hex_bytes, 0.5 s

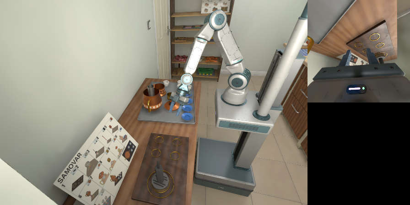R 78 660 741, -38 85 -36, 70 1 -71, 48. Camera 827, -5 61 79, 100 8 0

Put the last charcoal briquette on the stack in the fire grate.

D015865928147D782B8FF
